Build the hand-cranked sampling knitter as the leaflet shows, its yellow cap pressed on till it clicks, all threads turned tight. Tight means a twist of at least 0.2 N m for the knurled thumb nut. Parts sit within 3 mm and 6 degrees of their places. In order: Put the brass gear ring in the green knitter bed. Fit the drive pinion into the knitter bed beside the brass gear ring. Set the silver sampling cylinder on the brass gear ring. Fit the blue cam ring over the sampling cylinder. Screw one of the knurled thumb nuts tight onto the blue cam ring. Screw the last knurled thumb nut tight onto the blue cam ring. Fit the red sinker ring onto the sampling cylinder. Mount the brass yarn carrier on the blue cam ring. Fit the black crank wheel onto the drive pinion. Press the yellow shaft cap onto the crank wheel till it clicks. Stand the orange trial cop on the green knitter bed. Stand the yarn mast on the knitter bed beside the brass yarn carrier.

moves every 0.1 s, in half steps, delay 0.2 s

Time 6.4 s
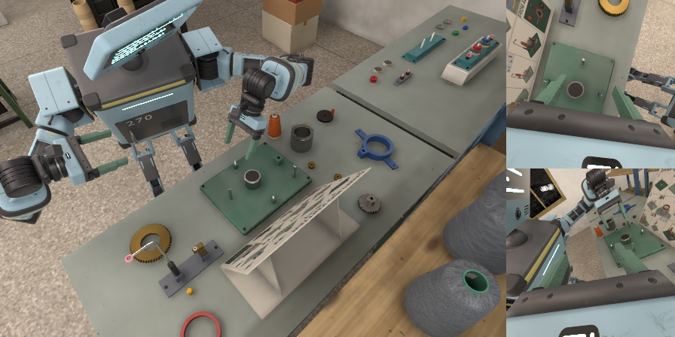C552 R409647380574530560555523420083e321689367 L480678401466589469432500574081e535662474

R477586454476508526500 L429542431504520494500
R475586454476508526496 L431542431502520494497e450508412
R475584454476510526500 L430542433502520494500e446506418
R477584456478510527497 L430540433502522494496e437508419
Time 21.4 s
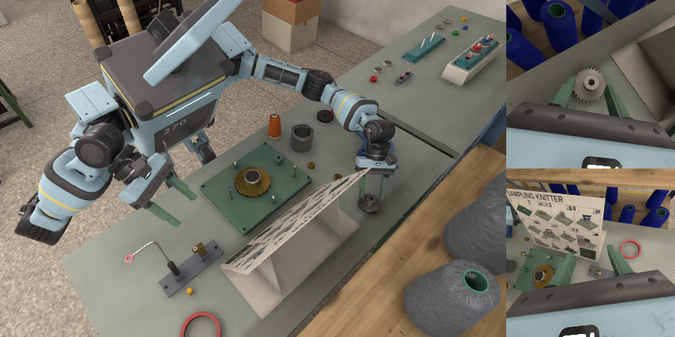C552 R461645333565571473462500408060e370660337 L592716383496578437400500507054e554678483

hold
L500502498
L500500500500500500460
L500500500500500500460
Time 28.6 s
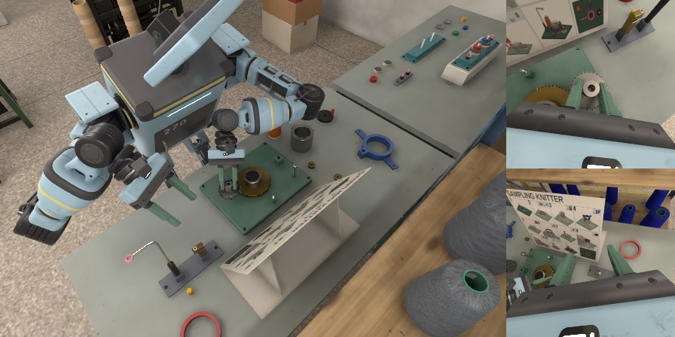C552 R461645333565571473462500408060e370659337 L476701386501578437400500498028e543673455

L500536500
L500538500
L500536502
L500532502
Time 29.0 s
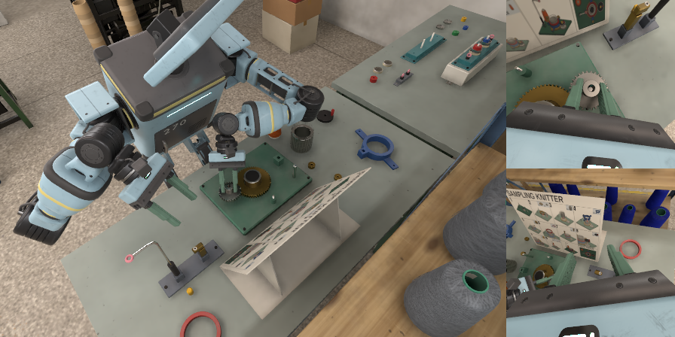C552 R461645334565571473462500408060e370659337 L476707386501578437400500498028e542677456

L498522502
L500512500
L500504500
hold
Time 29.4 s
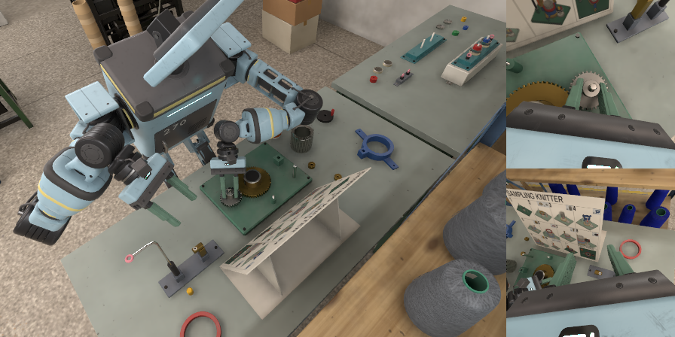C552 R461645333565571473462500408060e370659337 L476714386501578437400500498028e542681457

hold
L500504500500500500516
hold
hold
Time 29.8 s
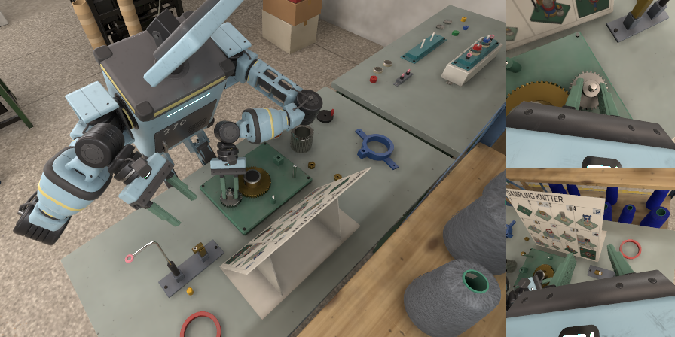C552 R461645334565571473462500408060e370659337 L476714386501577437400499498037e542681458

hold
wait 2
L501490508e504486500
L501470516
L501442520
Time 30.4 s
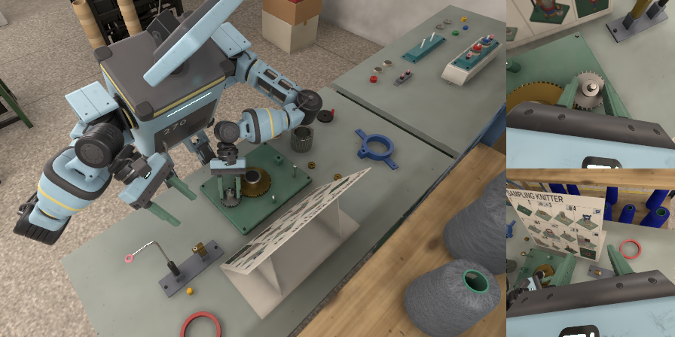C552 R461645333565571473462500408060e370659337 L476713387501578437400500498044e542680458

L498422522502502500500
L499406518
L501400514500502498500e507432490
L505400516500504498500e508430499
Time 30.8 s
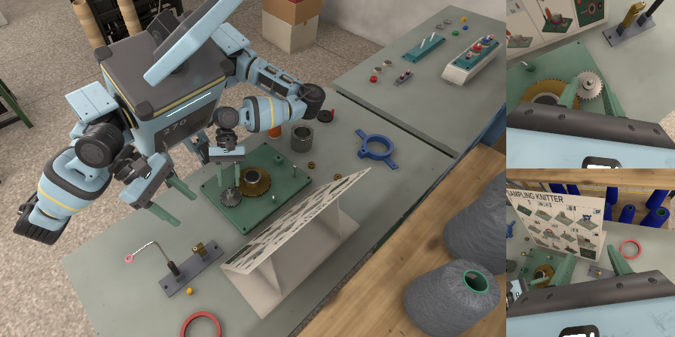C552 R461645334565571473462500408060e370659337 L476697391501578437400500499044e544671456

L514404523500504500509e513438513
L530416536500504500500
L545432549500506500510
L560452560500508500500
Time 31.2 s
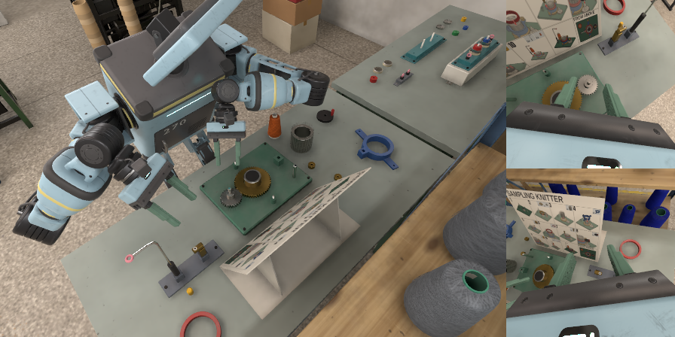C552 R460645333565571473462500408060e370659337 L479676397499578437400500502053e547657460

L568470567502508500506
L571486571502508500500
L571496571500510500505
L573500571500508500500
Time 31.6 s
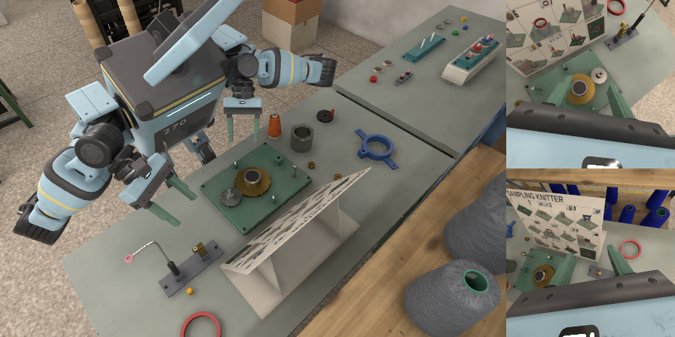C552 R461645334565571473462500408060e370659337 L493668411495578437400500508065e556657481

L573500571502508500505e510510647
L571500571502508500500
L573498571500508500505
L573500571500508500500
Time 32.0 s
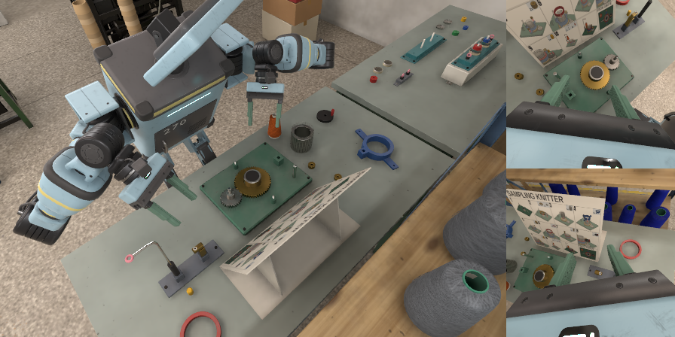C552 R461645334565571473462500408060e370659337 L509668427491578438401500514075e558660513

L573500571502508500506
L573500571502508500500
L573500571500508500506
L573504571500508500500
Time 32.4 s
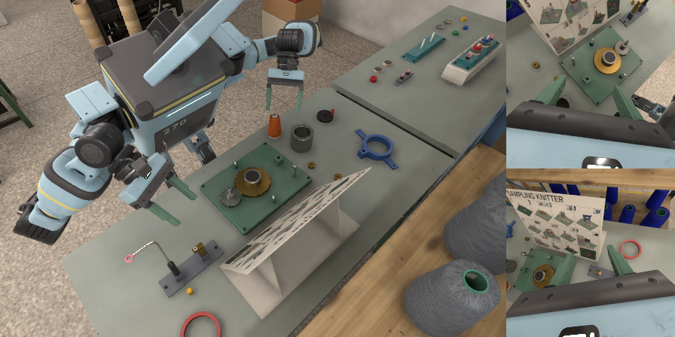C552 R461645334565571473462500408060e370659337 L524668443487578439402500520086e548657545

L573512571500510500509e426458585
L568530567500510500500e435470564
L560548558500508500507
L540572537502508498500
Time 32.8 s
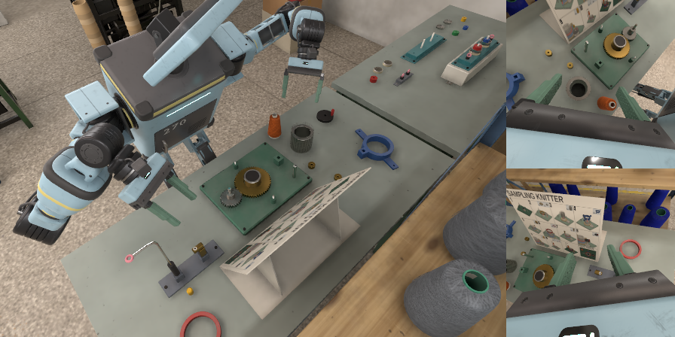C552 R460645334565571473462500408060e370659337 L540671459483578439404500527101e532648564

L519592515502506498500
L504596500500504500500
L497588492500504500500
L493566489
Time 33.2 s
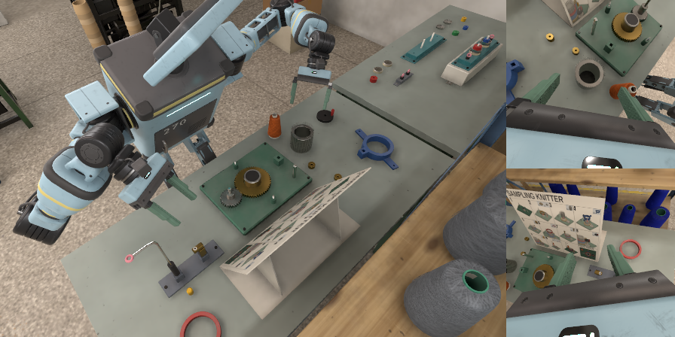C552 R460645333565571473462500408060e370659337 L545689463480578441405500531108e527646567

L495542490
L496520494
hold
L500500500
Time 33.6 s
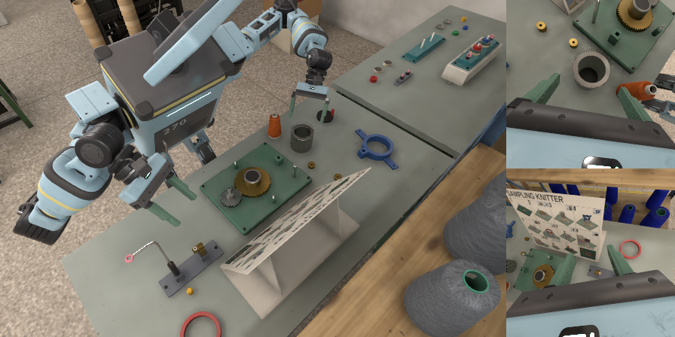C552 R461645333565571473462500408060e370659337 L544700461480578441405500532108e530647565

hold
L500502498
L499510490
L495522482
L492534473498500500500
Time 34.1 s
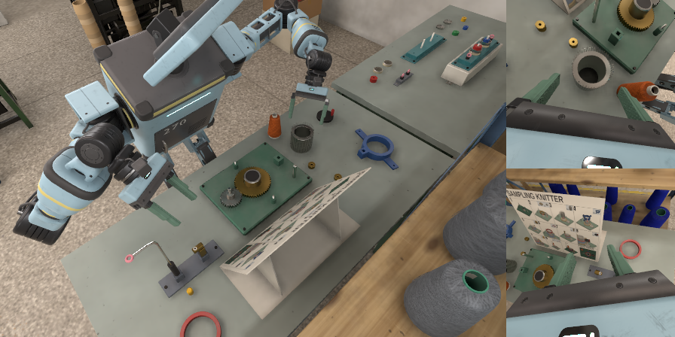C552 R460645334565571473462500408060e370659337 L544701461480578441405500532108e531648565

L488542469
L488540471
L490534475
L493524479
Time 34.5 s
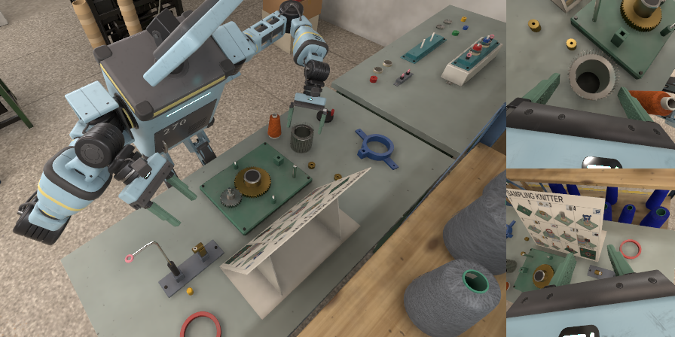C552 R461645333565571473462500408060e370659337 L542710454480578440405500532108e536651560

L495518486
L497514490
L499512492
L498508494
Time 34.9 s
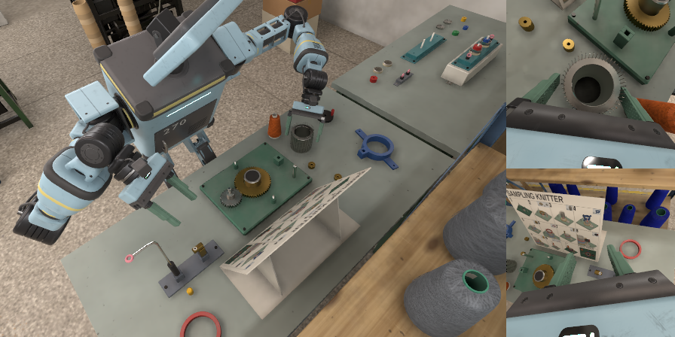C552 R461645334565571473462500408060e370659337 L541713451480578440405500532108e539654557

hold
hold
L500500502500500500460
L500500502500500500460
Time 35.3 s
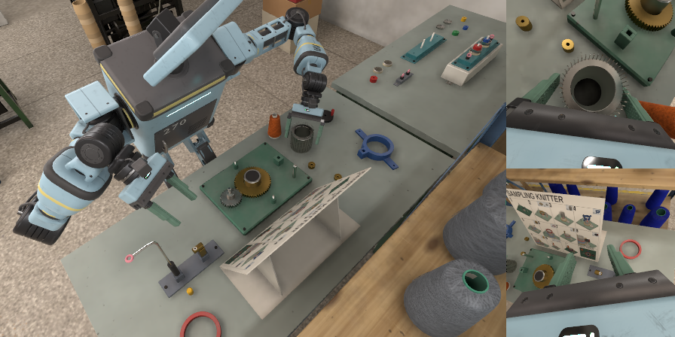C552 R461645334565571473462500408060e370659337 L541714450480578440405500532108e539655557

L500500500500500500460
L500500500500500500460
L502496500500500500490
L502484500500500500490
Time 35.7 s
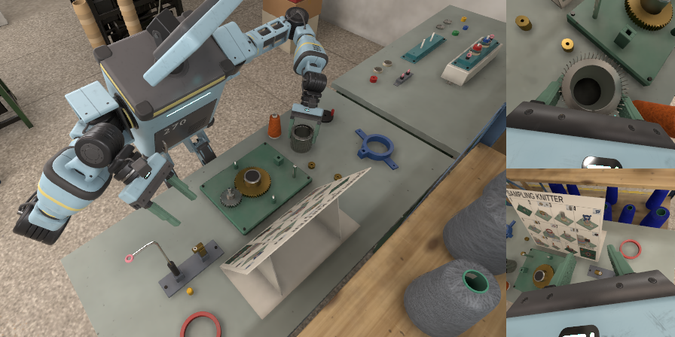C552 R460645334565571473462500408060e370659337 L541714450480578440405500532084e539655557

L502468500500500500490
L500454498
L498454498
L500462500
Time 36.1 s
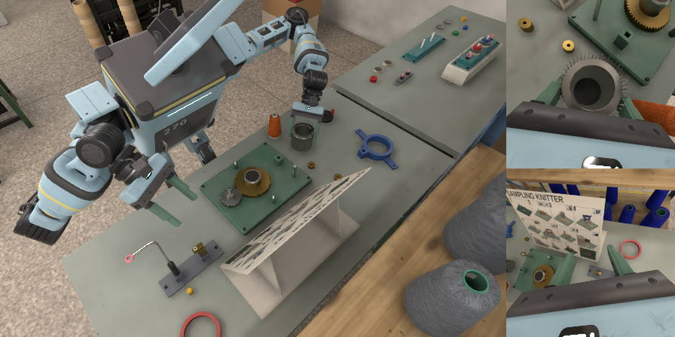C552 R461645333565571473462500408060e370659337 L541710450480578441405500532084e539654557

L500478502
hold
hold
hold
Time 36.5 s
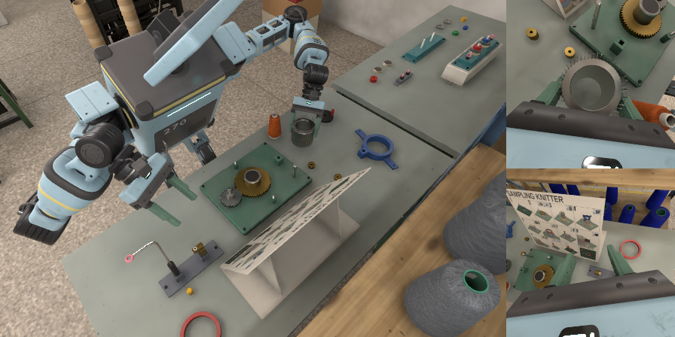C552 R461645334565571473462500408060e370659337 L541706450480578441405500532084e538654558

L500492502498500500500
L500484502
L500468502498502500500
L489456491498504500500
L472456474498506500500
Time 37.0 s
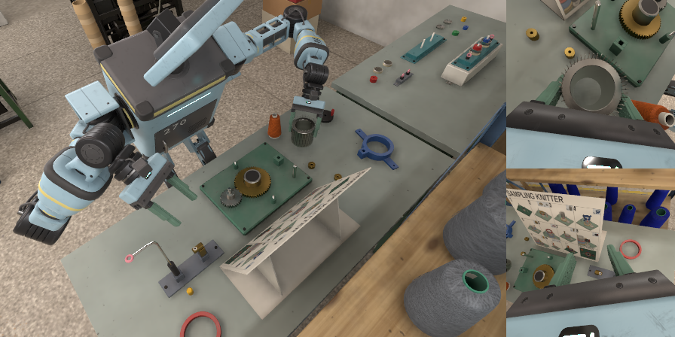C552 R461645334565571473462500408060e370659337 L541704450480578441406500533084e538653558

L457462459500508500500
L453468453500508500500
L449470452498508500500
L449472452498506500500
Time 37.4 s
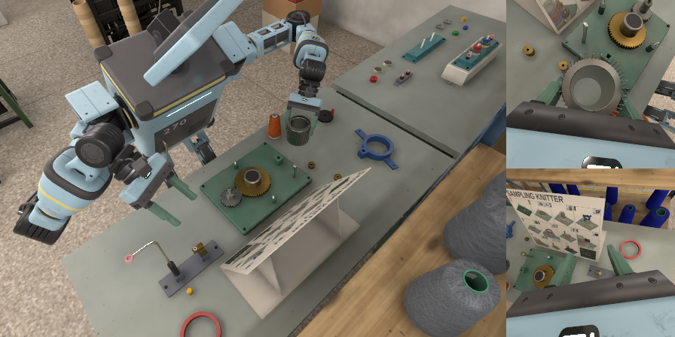C552 R461645333565571473462500408060e370659337 L533697442477578442407500538084e544658551

L449472452498506502500e533524434
L449472452498506502500e531520428
L449472452498506500500e529518424
L449474454498508500500e526518420
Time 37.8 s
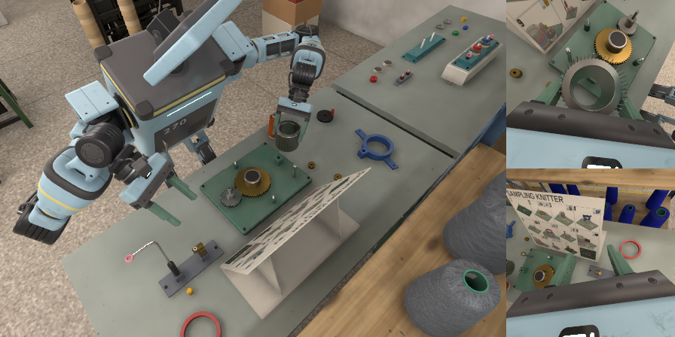C552 R461645333565571473462500408060e370659337 L522692431474578443409500542084e552664537

L449470452496508500500e522512419
L449474452498506502500e518508417
L449472452498506502500e514504415
L451472454498506500500e508502412
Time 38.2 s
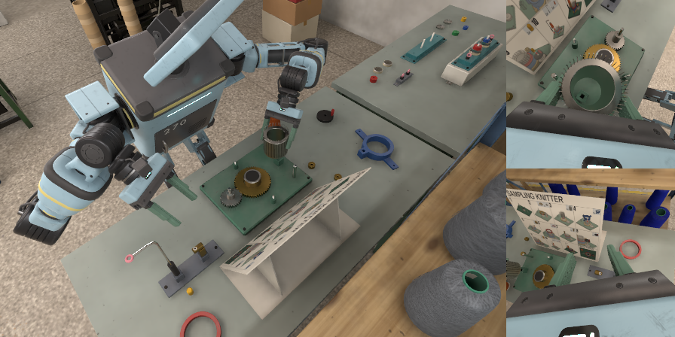C552 R461644333565571473462500408060e370659337 L511688420471578444411500546084e557668518

L451472454498506500500e504498414
L449474452498506502500e498494414
L451480454498508500500e496496419
L453488457498510500500e491498425
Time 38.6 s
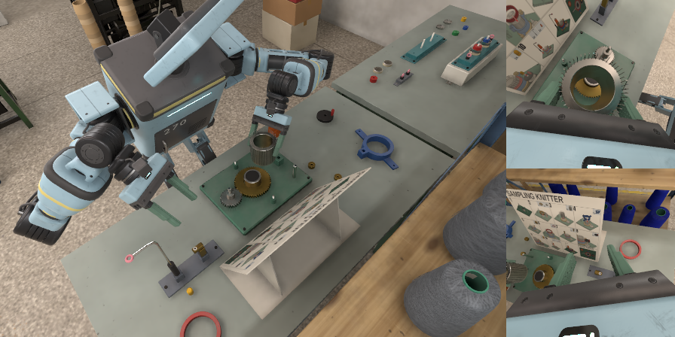C552 R461645333565571473462500408060e370659337 L500684409468578445414500550084e558669499

L464502469498508502500e491504451
L483514487498504502500e495512484
L498518502e498512504
Le499504508
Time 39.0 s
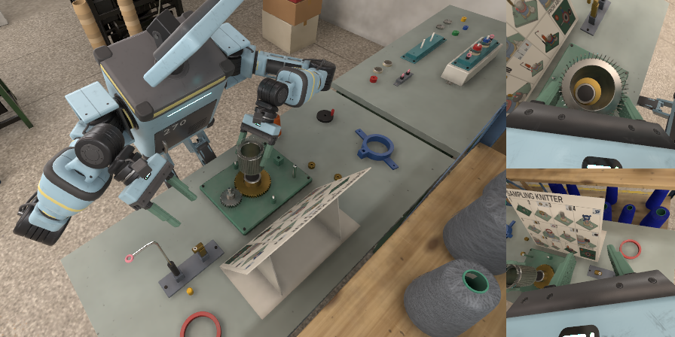C552 R461645333565571473462500408060e370659337 L493686402465577447417500555084e557670488

hold
L500492502
hold
L502498502500502500500
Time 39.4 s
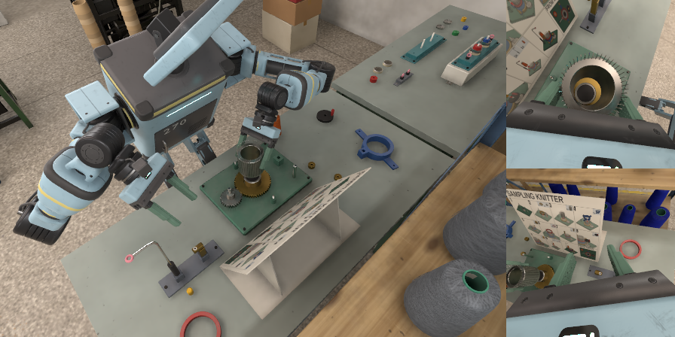C552 R461645333565571473462500408060e370659337 L493688402465577447417500555084e557671489

L502508504
L500516504500500500500
L500520504
L500520502
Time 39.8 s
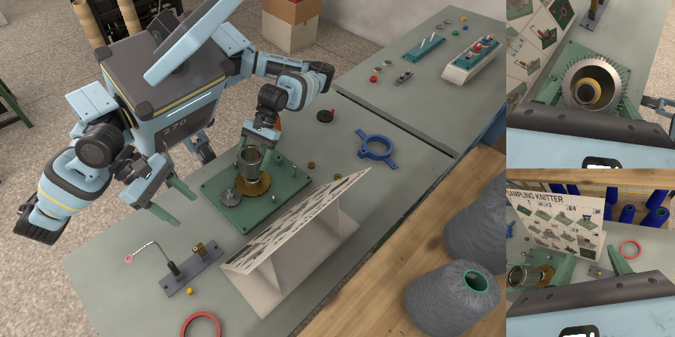C552 R461645333565571473462500408060e370659337 L493691403465578448417500556084e557673489

L500518502
L500516502
L500514502
L500514504
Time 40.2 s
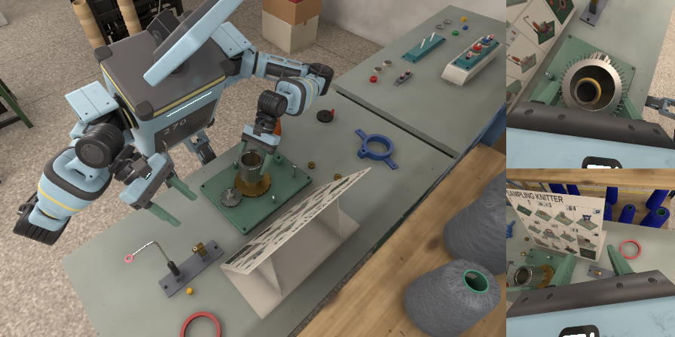C552 R461645333565571473462500408060e370659337 L493696402465578448417500556084e556676490

L500512504
L500516502
L500524502
L500524502e499510508
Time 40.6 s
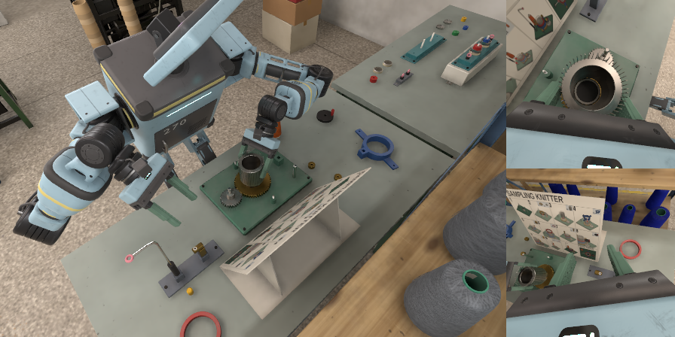C552 R461645333565571473462500408060e370659337 L493701403465578448417501556084e556678492

L500516502e500504506
L500504502e500502504
L500498504e500500504
Le500500502
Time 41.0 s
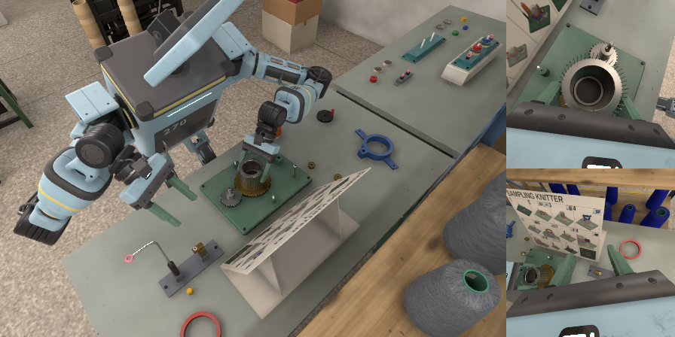C552 R461645333565571473462500408060e370659337 L493706402465578448417500555084e555680493

L500498504500500500500
hold
L500498502
L498506500500500500518
hold
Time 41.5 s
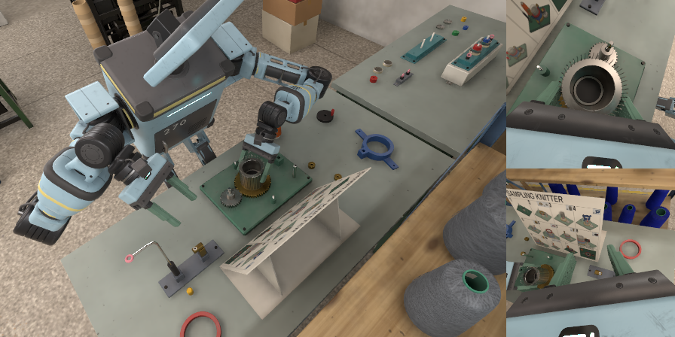C552 R461645333565571473462500408060e370659337 L493706403465578448417500555084e555680493

hold
hold
hold
L502500502
hold
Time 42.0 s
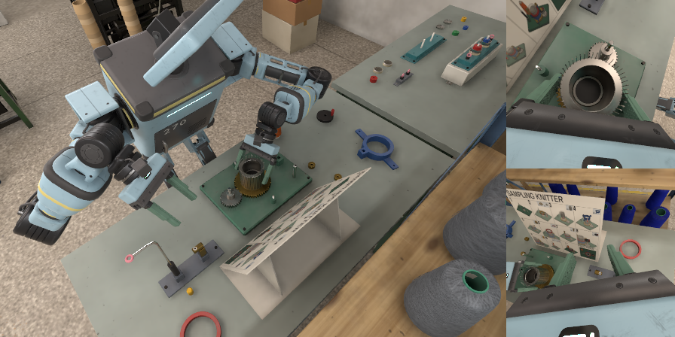C552 R461645334565571473462500408060e370659337 L493707402465578448417500556102e555681493

hold
hold
L505486508
L513470519502502500500
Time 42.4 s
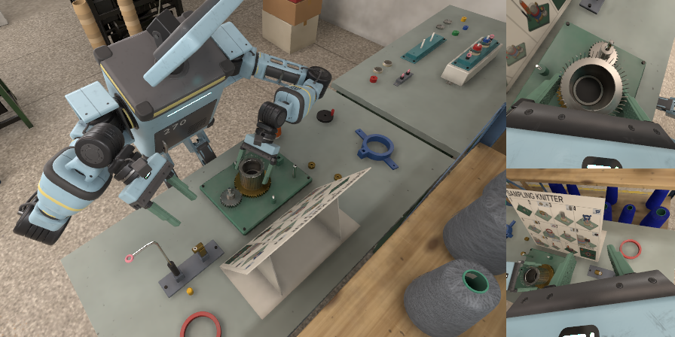C552 R461645334565571473462500408060e370659337 L493707403465578448417500555102e555681493

L524450534504506498500
L535440545506510494500
L559454546509516491500
L583476542513522491503e507464549
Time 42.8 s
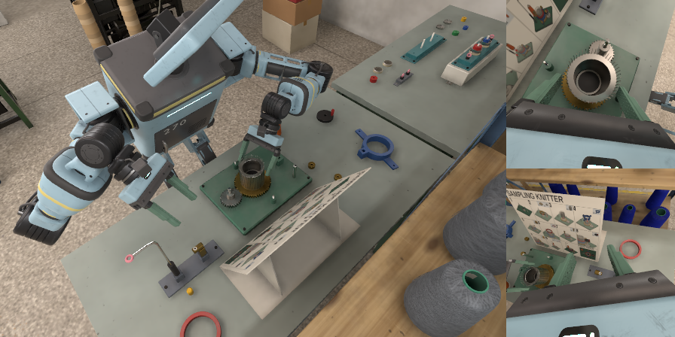C552 R461645334565571473462500408060e370659337 L498697410465580451419500559102e557674499

L598494537513522491500
L602504531513520489500
L602512527511518489500
L604512525509518491500
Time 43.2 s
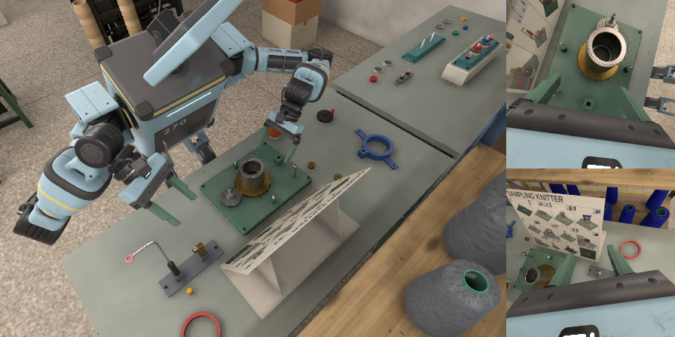C552 R461645334565571473462500408060e370659337 L518694418464586464429500571105e558669508

L604514527509518489500
L604514525509518489500
L602514525509518489500
L604514525509518487500e502486496
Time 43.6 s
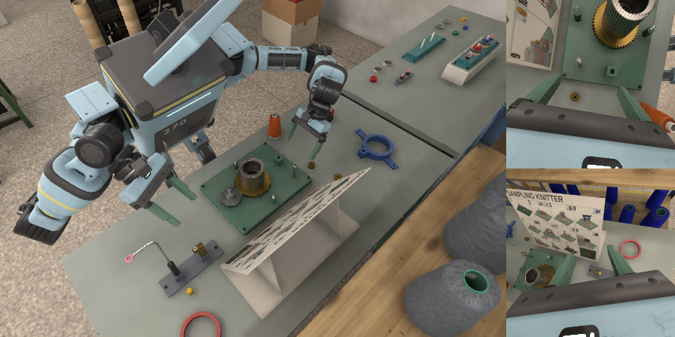C552 R461645334565571473462500408060e370659337 L541697424467591475439500579105e558668512

L605514523507518486500
L605514523507518486500
L605516523507518486500
L607514523507518486500
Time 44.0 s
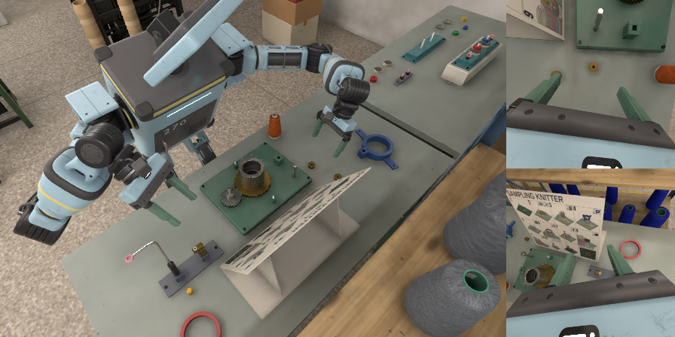C552 R460645334565571473462500408060e370659337 L563700430472595484451500587105e558666511

L605514523507518486500
L605514523505518486503
L605514523505518484500
L607514523505518484500
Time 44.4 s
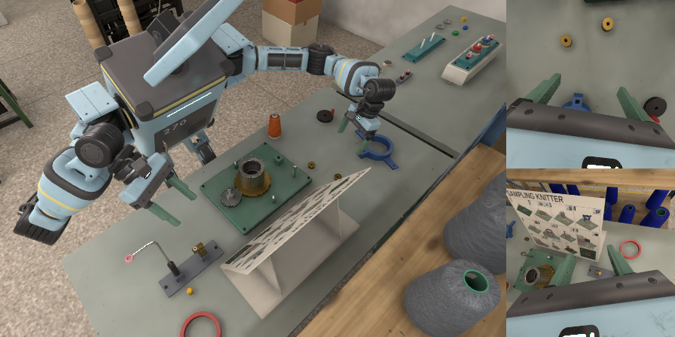C552 R460645334565571473462500408060e370659337 L586703436479597492463500593105e559665505

L607514521505518484500
L607514519503520482500
L597514517503522480500
L581512516503522480500
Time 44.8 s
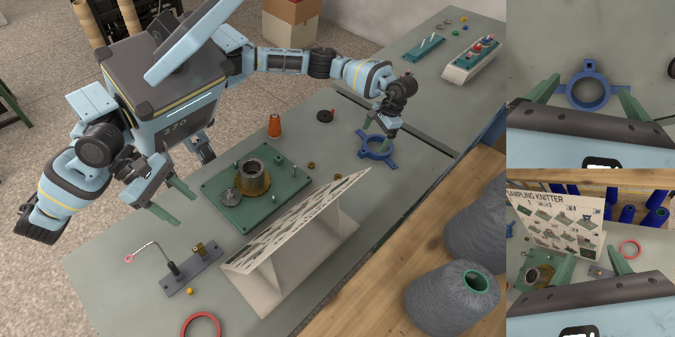C552 R461645334565571473462500408060e370659337 L609706442488599497476500597108e559662494

L550510507503518484500
L520510501501514488500
hold
L502504500500502496500
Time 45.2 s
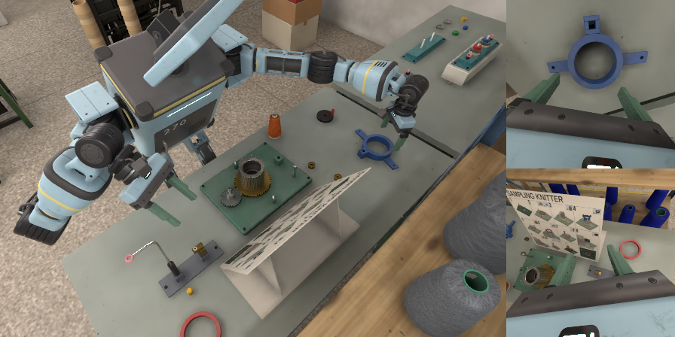C552 R460645333565571473462500408060e370659337 L620708444498600500490500599108e558660487

hold
hold
L500516502500498500500
L502534506500496500500
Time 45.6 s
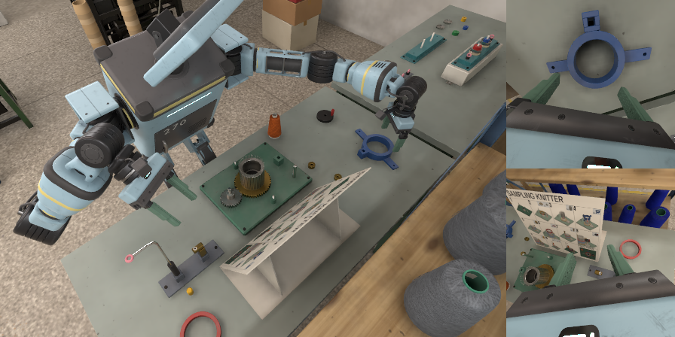C552 R461645333565571473462500408060e370659337 L620709444500600500491500600108e558661488

L504546506500496500500
L504546502
L498536500500498500500
L490520499
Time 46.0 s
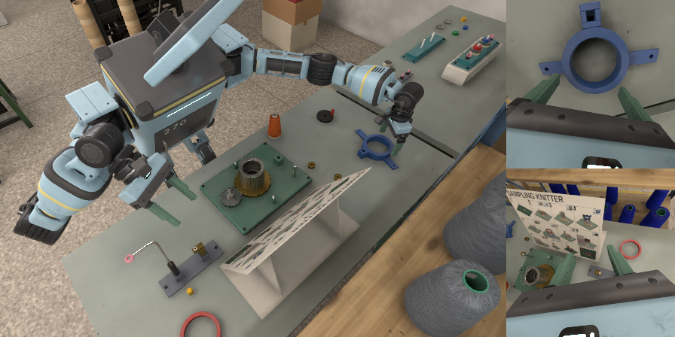C552 R461645334565571473462500408060e370659337 L621717445500600500489500599108e558665489

L484508499
L480502499
L480500499
L482500499
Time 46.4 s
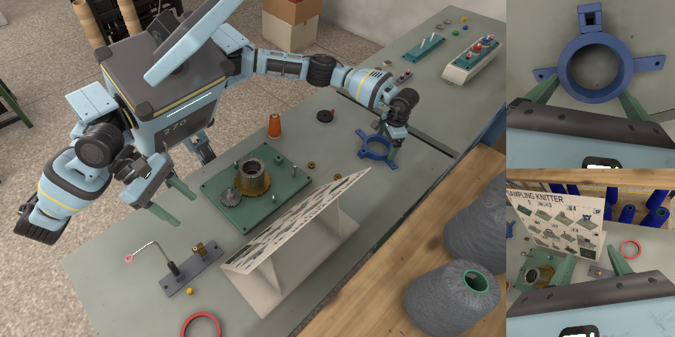C552 R461645334565571473462500408060e370659337 L618720445500600500488500599108e558667493

L488500497
hold
hold
L500500500500500500490
